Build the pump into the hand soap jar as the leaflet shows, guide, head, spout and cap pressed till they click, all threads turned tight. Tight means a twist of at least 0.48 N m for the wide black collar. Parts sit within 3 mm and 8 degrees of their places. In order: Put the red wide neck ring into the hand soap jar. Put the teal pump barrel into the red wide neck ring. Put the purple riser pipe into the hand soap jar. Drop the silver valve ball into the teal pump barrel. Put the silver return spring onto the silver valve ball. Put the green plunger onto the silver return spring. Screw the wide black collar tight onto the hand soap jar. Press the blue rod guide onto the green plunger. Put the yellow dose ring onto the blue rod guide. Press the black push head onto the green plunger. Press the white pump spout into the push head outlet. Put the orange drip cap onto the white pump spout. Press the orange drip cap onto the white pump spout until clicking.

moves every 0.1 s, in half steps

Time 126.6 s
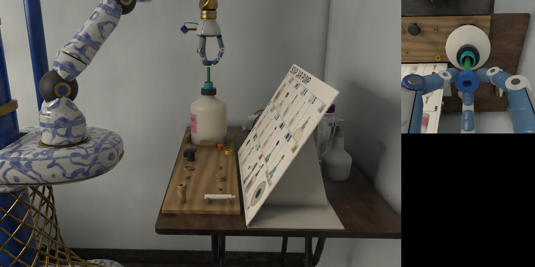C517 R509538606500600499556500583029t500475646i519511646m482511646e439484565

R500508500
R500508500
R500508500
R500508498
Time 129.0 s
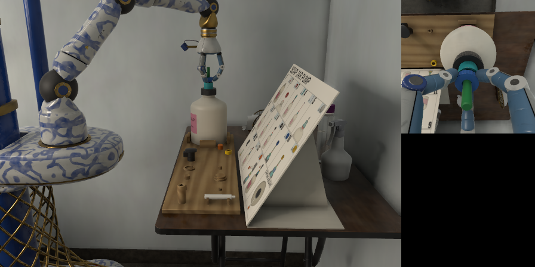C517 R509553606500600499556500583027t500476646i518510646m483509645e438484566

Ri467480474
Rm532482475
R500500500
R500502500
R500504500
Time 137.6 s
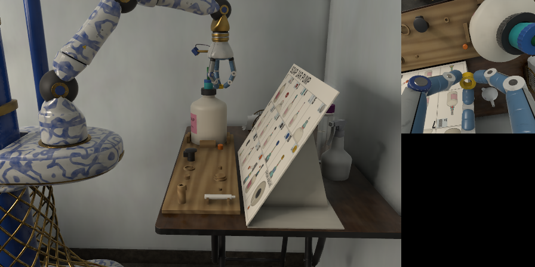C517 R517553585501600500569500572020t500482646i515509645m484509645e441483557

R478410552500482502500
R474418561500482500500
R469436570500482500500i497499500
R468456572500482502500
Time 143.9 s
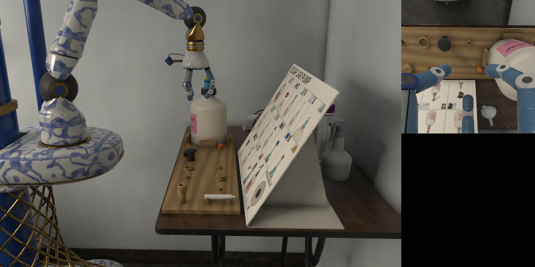C517 R496564569500600500554500584056t500464647i531518646m469518647e424471548

R482590442
R483592446
R484592452
R486592460
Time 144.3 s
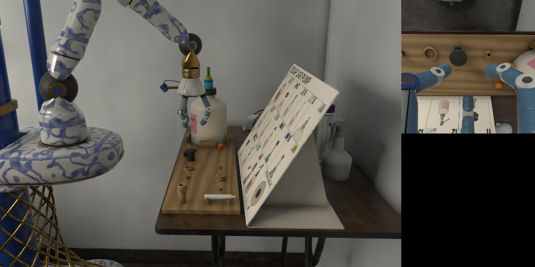C517 R492585557500600500553500585056t500464647i531518646m469518647e429473547

R490578471500502498500
R493556485
R496532493
R500512498
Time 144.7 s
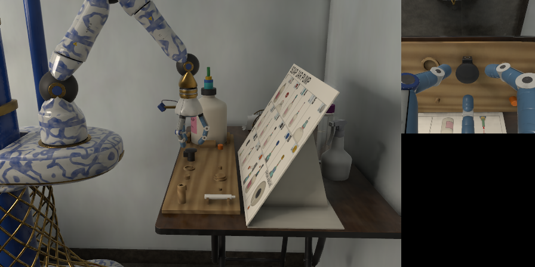C517 R491598553500600500554500584056t500464647i531518646m469518647e435477547

hold
hold
hold
R500500500
R500502500
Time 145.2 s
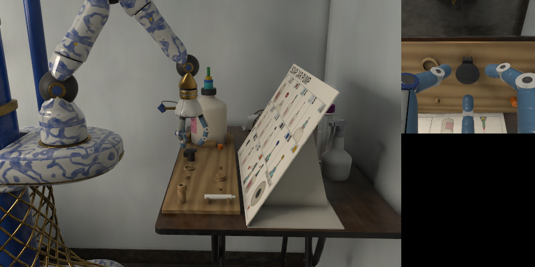C517 R491599553500600500554500584056t500464647i531518646m469518647e435477547

R504510499
R506520499
R504524499
R500524500
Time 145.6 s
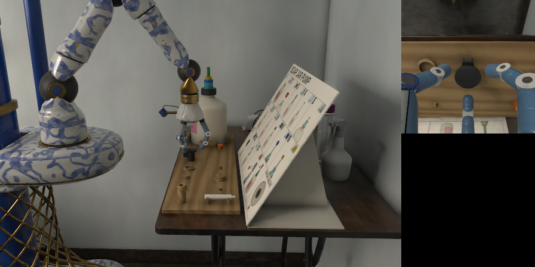C517 R492603553500600500554500584056t500464647i531518646m469518647e438479547

R500518500
R500512498
hold
R500502500
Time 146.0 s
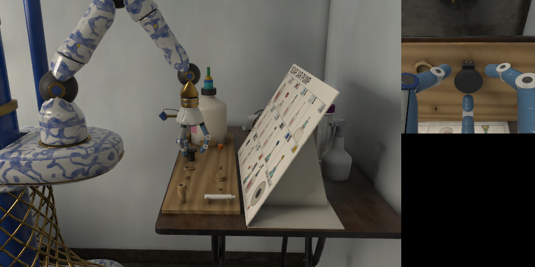C517 R492605553500600500554500584056t500464647i531518646m469518647e440480547

hold
hold
Rt500504500i498499500m503499500
Rt500509500i493496500m507496500
Rt500506500i495497500m505497500
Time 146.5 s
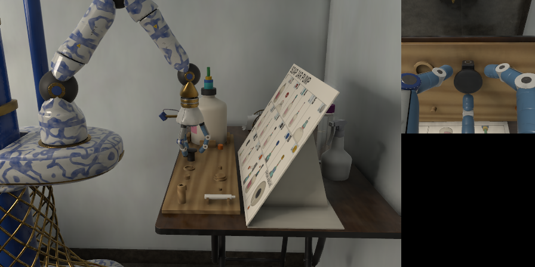C517 R492605553500600500554500584049t500469647i529517646m472516647e440480547

Rt500505498i494497498m506497498
Rt500503500i499499500m502499500
Rt500504500i497498500m504498500
Rt500501500i499500500m501499500
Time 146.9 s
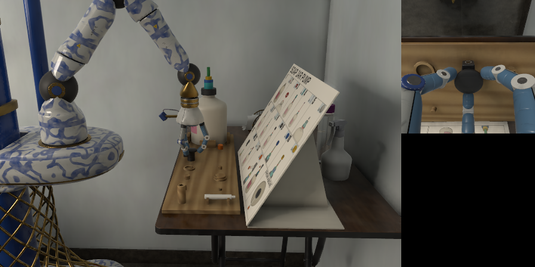C517 R492605553500600500554500584040t500473647i525514646m476514646e440480547

Rt500503498i495497498m505497498
Rt500504498i494497498m506496497
R500498500t500506498i494496498m507496497
R500496500m506496498
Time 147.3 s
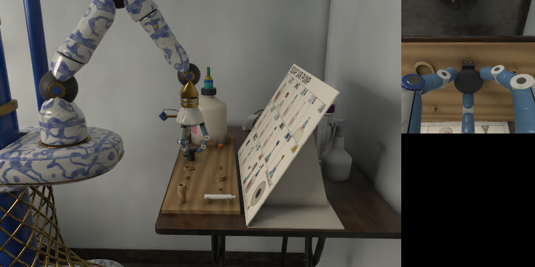C517 R492605553500600500554500584038t500474646i524514646m477513646e440480547

R500490500
R500478500
R500462500
R500446502
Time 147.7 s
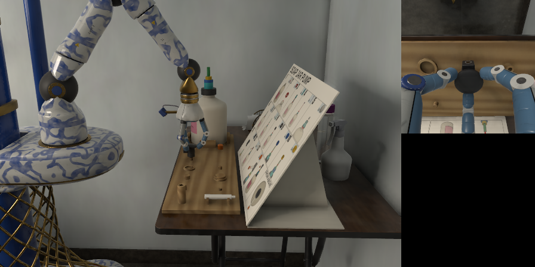C517 R492600553501600500554499584038t500474646i524514646m477514646e437478547

R505432515
R508426529
R513418542500502502500
R516412548
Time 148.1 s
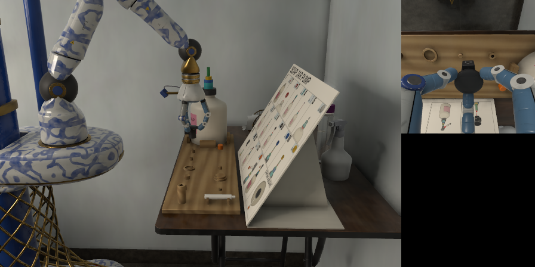C517 R494584559501600500555499584038t500474646i524514646m477514646e429473547

R517410552
R517410554500502500500
R518412556
R518414558500502502500i494498499
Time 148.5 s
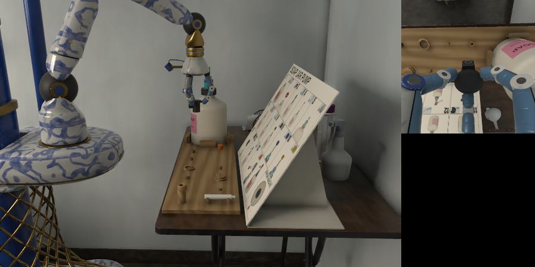C517 R497567569501600500556500583038t500474646i524514646m477514646e424472549

R520414559
R521416561500502502500
R521418561
R521420563500502500500
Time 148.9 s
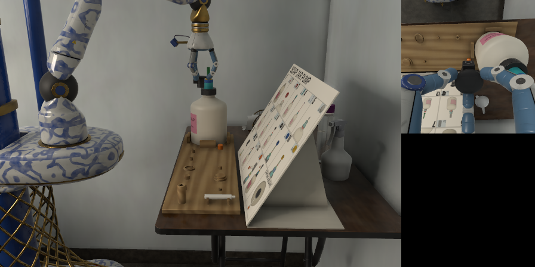C517 R501545583500600500557500582038t500475646i524514646m477514646e427474552

R522422569
R523428573502502500500
R523444573t500504499i494496498m507496498
R522464567500502500500
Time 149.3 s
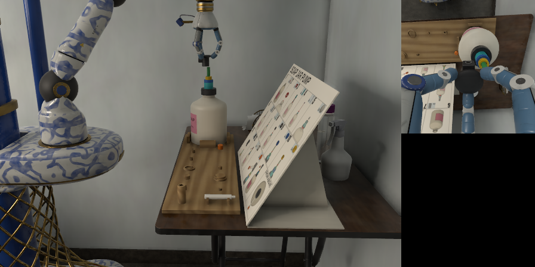C517 R506529598500600500559500581038t500474646i524514646m477514646e435480560

R516494548
R510514527
R504514511
hold
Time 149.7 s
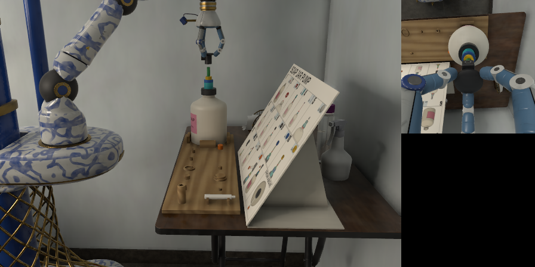C517 R508530605500600500559500581038t500474646i524514646m477513646e440485565

hold
hold
hold
R500502498
R502504498
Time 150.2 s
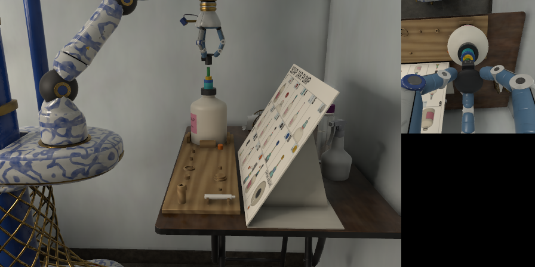C517 R508530605500600500559500581038t500474646i524514646m477513646e440485565

R502506498
R500508500
R498508500
R500506500
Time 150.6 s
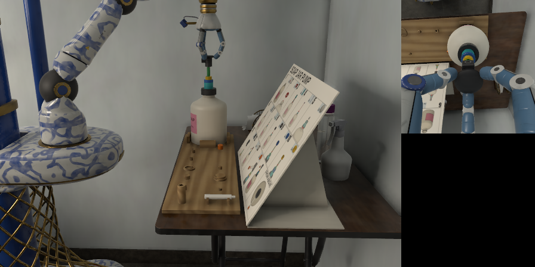C517 R508532605500600500559500581038t500474646i524514646m477513646e439485565

R500506500
R500506498
hold
R500500500
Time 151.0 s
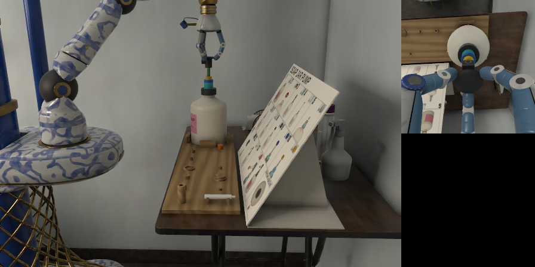C517 R508533605500600500559500581038t500474646i524514646m477513646e439484565

hold
hold
Rt500508497i490496496m510494496
Rt500517493i478489490m521487489
Rt500527486i467482479m532481478
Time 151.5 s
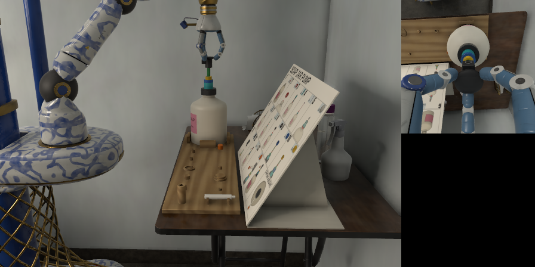C517 R508533605500600500559500581036t500475646i523514646m477513646e439484565

Rt500529484i465480476m535479475
Rm535480475
R500500500
Rt500527485
R500502500m535480475
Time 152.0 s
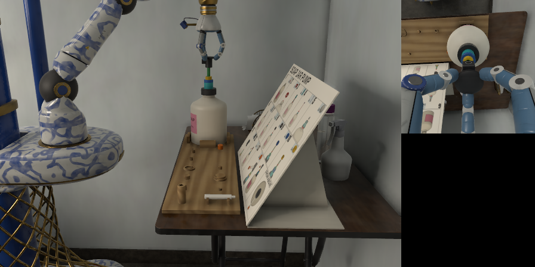C517 R508533605500600500559500581035t500476645i523513646m478513646e439484565

R500504498
R500506498
R500510500
R500514500
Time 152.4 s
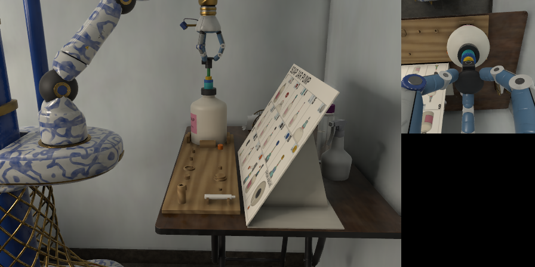C517 R508534605500600500559500581035t500477645i523513646m478513645e439484564

R500516500
R502516500e495500507
R502520500
R502522500
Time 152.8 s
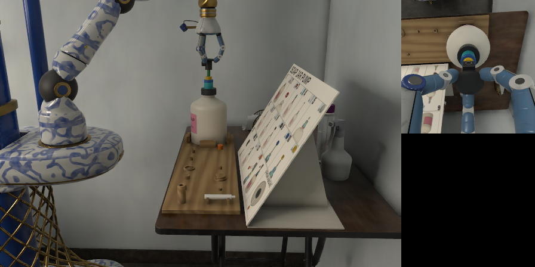C517 R508536605501600500559499581034t500477645i523513645m478513645e438484565

R502524500
hold
hold
hold
R502508502t500514494i481489491m519489491
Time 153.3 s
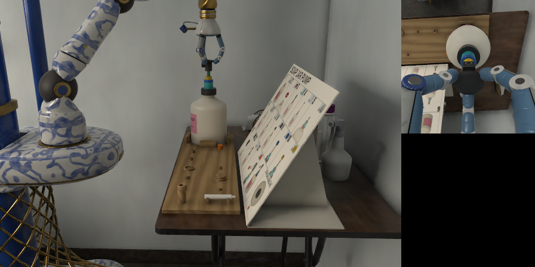C517 R508537605501600500559499581034t500477645i523513645m478513645e438484565

R502500502t500501500i499500500m501500500
Rt500499500i500501500m499500500
R500500500t500499500i501501500m499500500
R500496500t500499500i501500500m499500500
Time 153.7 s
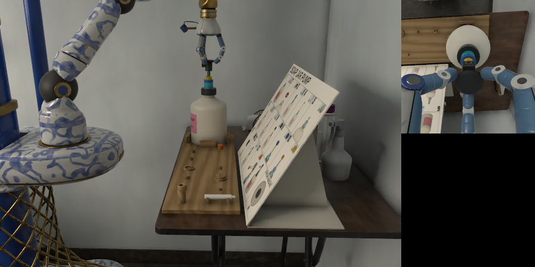C517 R508536605500600500559500581039t500474646i525515646m476514646e438484565

R500492500t500498500i501501500m499501500
R500482498
R499474496
R500464482500498500500t500498500i501500500m499501500
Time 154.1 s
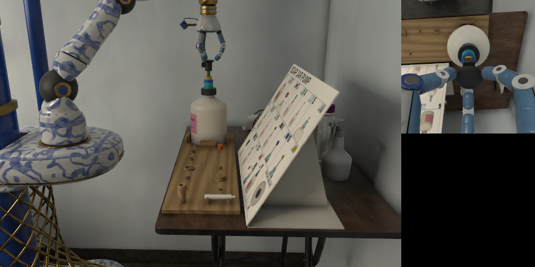C517 R508533605500600500559500581042t500472646i526516646m475515646e439484565

R502458461500496500500t500497500m498501500
R501468428500492500500t500497501i502500501
R503484403500488500500
R502504391500488500500t500498501m499500501
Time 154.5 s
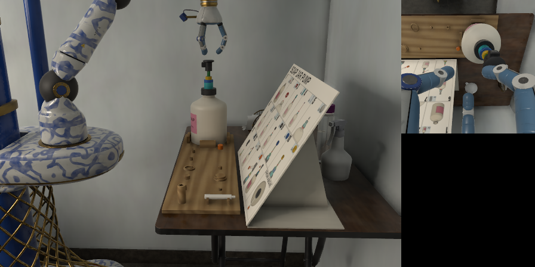C517 R509526591501600500554499584047t500469646i527516647m473516646e436480558

R504522391500488500500t500499500
R502534393498488500500
R503540395498488500500
R502544400500488500500
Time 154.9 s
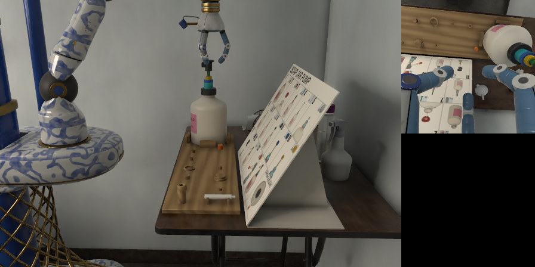C517 R509533567500600500546500589048t500468646i528516647m472516647e430475548

R502548400500490500500
R502552402498490500500
R503556403498488500500
R503558405498488498500
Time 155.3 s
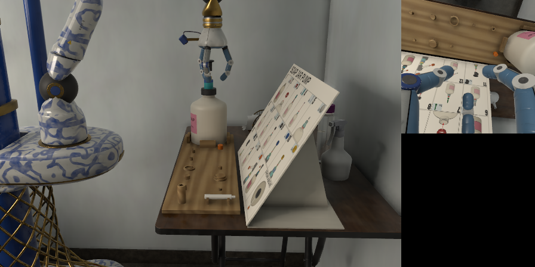C517 R510545546500600501538500593048t500468646i528516647m472516647e430473541

R501560406500488498500
R501562408500488500500
R501564408498488500500
R502564410498490498500
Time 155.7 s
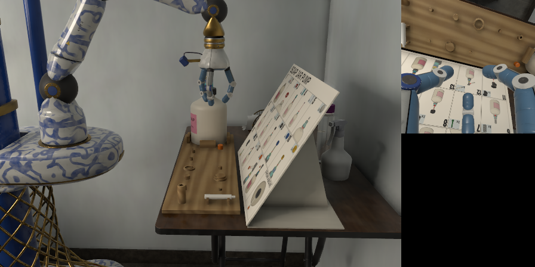C517 R510559525499600501529500596048t500468646i528516647m472516647e433475535

R502566410498490498500
R502568412500488498500
R503568414500488498500
R501570414498488498500e534528468
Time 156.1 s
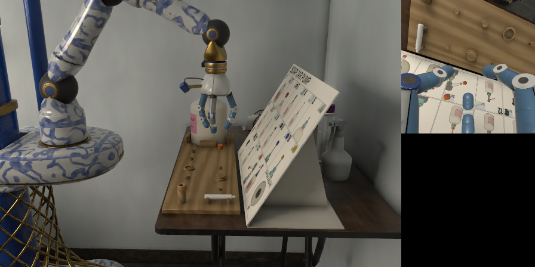C517 R511574506500600501520499598048t500468646i528516647m472516647e439480527

R501570416498488500500
R501572416498488500500
R501574416500490498500
R502572420500488498500
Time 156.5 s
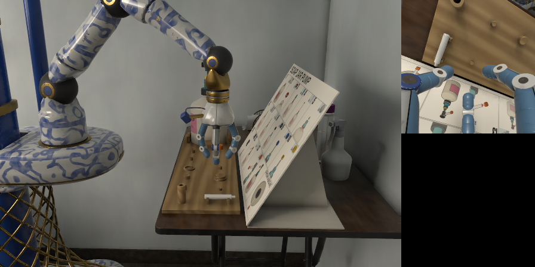C517 R511590487499600501511499599048t500468646i528516647m472516647e448488518

R502570428498488498500
R502556449498492498500
R502536469
R501516485500498498500
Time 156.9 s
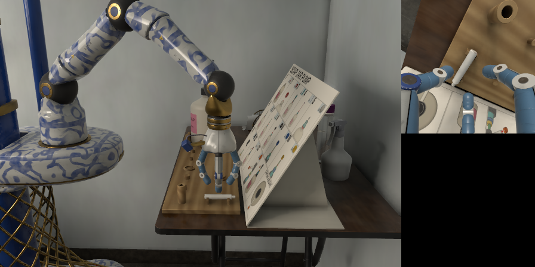C517 R511602475499600500505500600048t500468646i528516647m472516647e452496510

hold
hold
hold
hold
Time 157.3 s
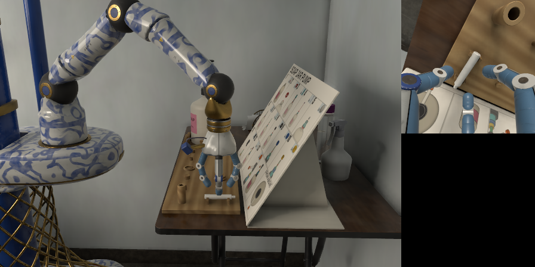C517 R512603475500600500504500600048t500468646i528516647m472516647e452497509

R498510502t500502500i497499500m503498500
R495520503t500505500i496498500m504498500
R496526501i496498500
R498526500t500507498i490494496m510494496
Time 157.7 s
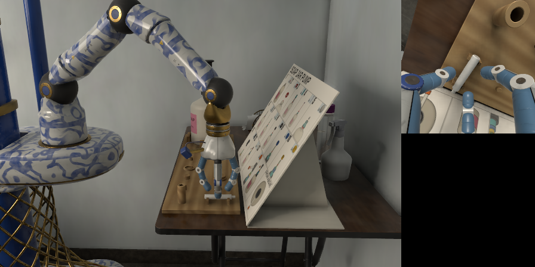C517 R511606475500600500504500600041t500472646i525514647m476514647e453498509

R500520500t500501500i499499500m501499500
R500512500
Ri504502502
Ri504502501m496501501
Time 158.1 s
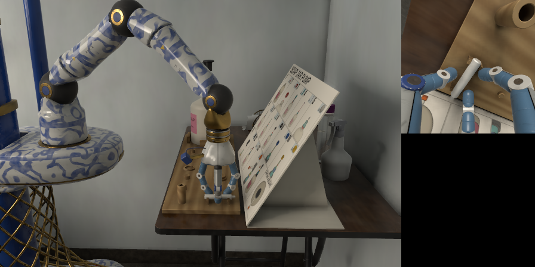C517 R511609475500600500504500600036t500473646i522513646m478513646e454499508

hold
hold
R500500500t500502500i498498500m502498500
Rt500508500i492495500m508495500
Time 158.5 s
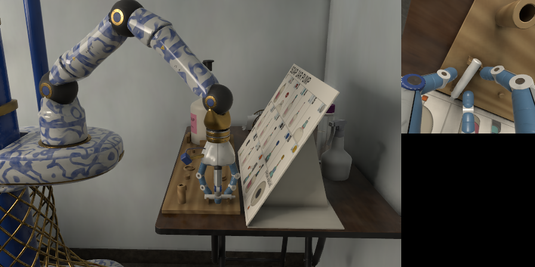C517 R511609475500600500504500600037t500474646i523514647m477514647e454499508

Rt500511500i489493500m511494500
Rt500511500i489493499m510494499
Rt500503499i495496498m505496498
Rt500505497i493495496m507495496
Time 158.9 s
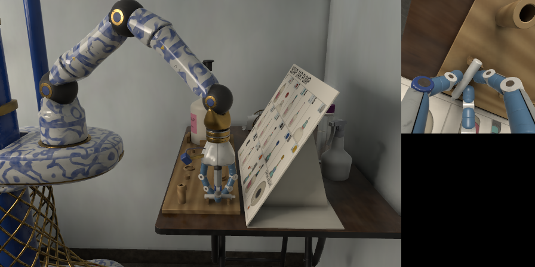C517 R511609475500600500505500600017t500482647i513508646m487509646e454499508

Rt500507496i493495495m508495495
Rt500508497i492495496m508495496
R500498500t500508497i496495498m504495498
R500494500i499495499m501495499
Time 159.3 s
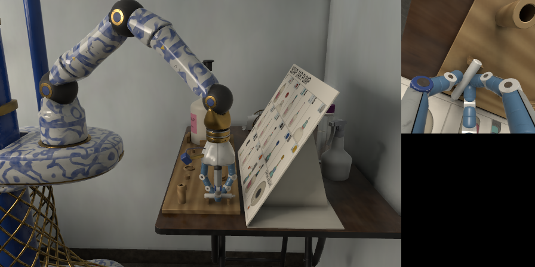C517 R511609475500600500504500600010t500483646i508507644m492507644e454499508

R500488500t500509496m500495499
R498480500
R499472504
R496464521
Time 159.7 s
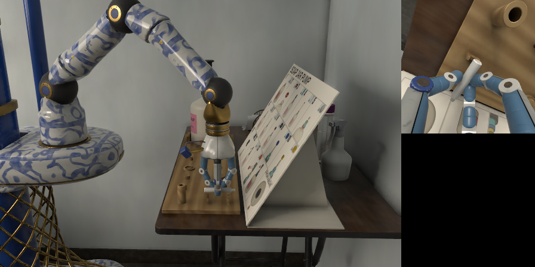C517 R511604476500600500505500600010t500483646i508507644m492507644e453497509

R493460544t500508496i500494499m499494499
R487452568500502500500
R484446583
R482444590t500508497i497496498m504496498e465452558
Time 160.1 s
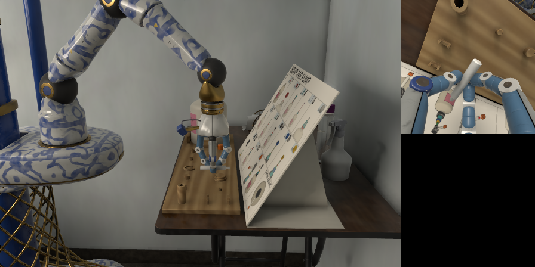C517 R508594491501600500505500600010t500482646i508507644m491507644e447487517

R482444592500502502500
R481446594
R481446594
R481448594
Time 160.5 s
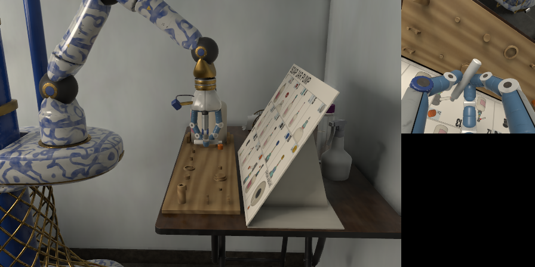C517 R504582512501600499506500600009t500483647i508507644m493507644e437478529

R481448596502502502500
R479450594
R481450594
R481450596
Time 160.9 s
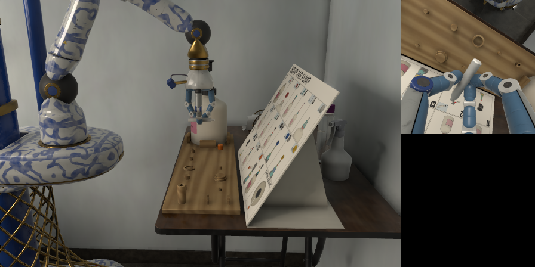C517 R499571532501600500507500600009t500483647i508507644m493507644e427472536

R479450596500502502500
R477452595
R479452594t500508496m501495498
R479452596
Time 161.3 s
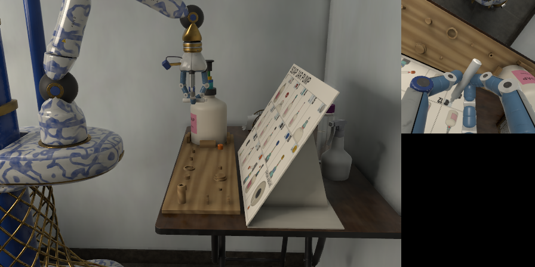C517 R495561551501600499508501600009t500483647i508507644m493507644e420469541

R479454596502502502500
R477454597
R477454597
R477456597
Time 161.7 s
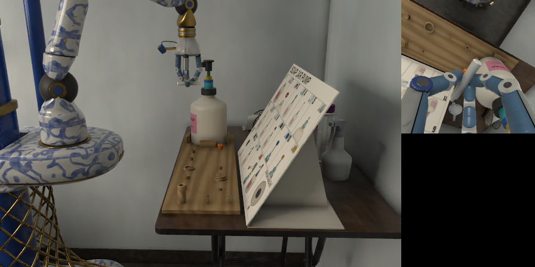C517 R489550574501600500509500600009t500483646i508507644m493507644e416468545

R477458597500502502500
R479460596
R482462600
R488468599
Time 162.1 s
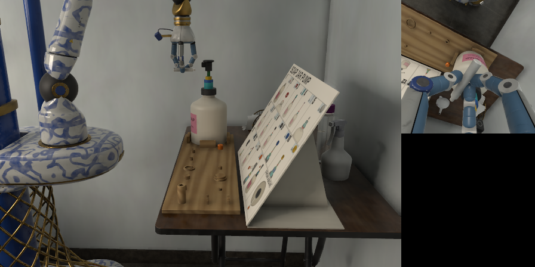C517 R485542593500600499510501599009t500483646i508507644m493507644e418470550

R499476592
R512488567
R518496539502502500500
R513500516
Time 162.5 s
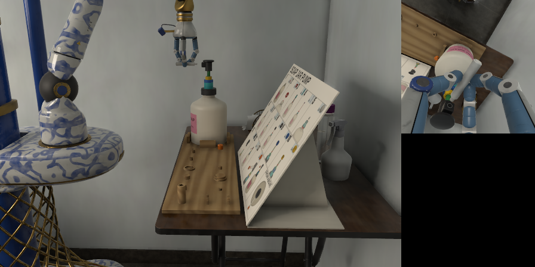C517 R487539609500600499512501599009t500483646i508507644m493507644e424474557

R505500505502500500500
hold
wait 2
R504500497500498500500
R505500497500496502500
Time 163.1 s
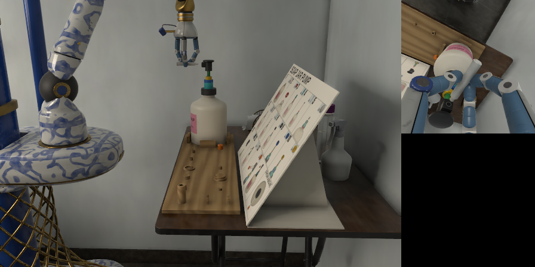C517 R488539609500600500511500599009t500483646i508507644m493507644e425474557

R507500496500494502500
R507500496500494502500
R508498498
R508498498
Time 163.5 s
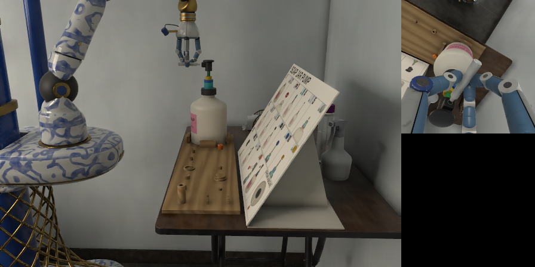C517 R489539608499600500507500600009t500483646i508507644m493507644e427475558

R508500498
R508500498
R510500500
R510500500
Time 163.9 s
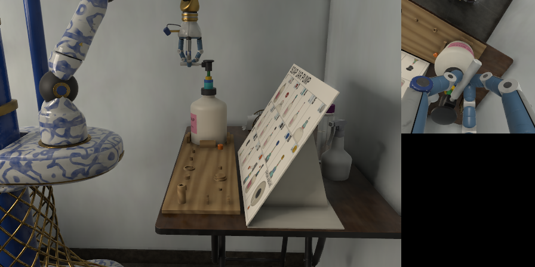C517 R491539608498600500507500600009t500483646i508507644m493507644e428476558

R508500498
R506500499
hold
hold
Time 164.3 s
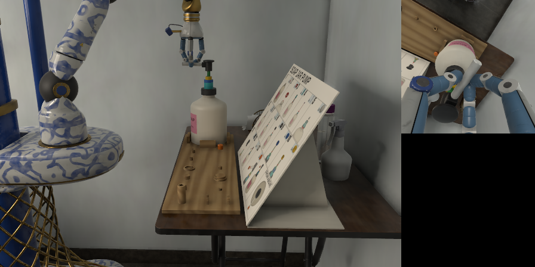C517 R493539608498600500507500600009t500483646i508507644m493507644e429476558

hold
hold
R502498500
R504498499
